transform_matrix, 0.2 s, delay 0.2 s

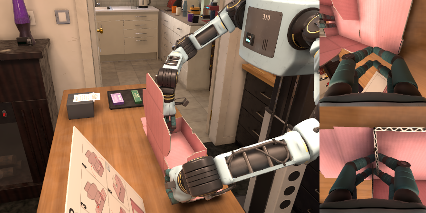R 431 -43 22, 3 0 -100, -8 100 0, 0, tips 17 1 127, 19 14 129, -19 7 126, -19 -7 126. L 488 288 48, 3 -67 -74, -4 74 -67, 0, tips 18 7 130, 19 -6 131, -19 -6 130, -19 7 130. Base. Camera 660 804 570, -21 -87 -45, -97 23 1
right matrix: -0.997 -0.075 0.032 0.431 -0.075 0.997 -0.002 -0.043 -0.032 -0.004 -0.999 0.022; gripper: 0.000; thumb: 0.017 0.001 0.127; index: 0.019 0.014 0.129; middle: -0.019 0.007 0.126; ring: -0.019 -0.007 0.126
left matrix: -0.999 -0.041 0.035 0.488 -0.054 0.740 -0.671 0.288 0.002 -0.672 -0.741 0.048; gripper: 0.000; thumb: 0.018 0.007 0.130; index: 0.019 -0.006 0.131; middle: -0.019 -0.006 0.130; ring: -0.019 0.007 0.130
base: 0.000 0.000 0.000

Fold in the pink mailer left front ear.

right matrix: -0.988 -0.073 0.137 0.430 -0.074 0.997 -0.001 -0.043 -0.136 -0.011 -0.991 0.012; thumb: 0.018 0.011 0.121; index: 0.019 0.000 0.123; middle: -0.019 -0.004 0.120; ring: -0.019 0.005 0.120
left matrix: -0.998 -0.042 0.036 0.527 -0.056 0.743 -0.667 0.261 0.001 -0.668 -0.744 0.041; thumb: 0.018 0.005 0.129; index: 0.019 -0.002 0.129; middle: -0.019 -0.004 0.129; ring: -0.019 0.005 0.129
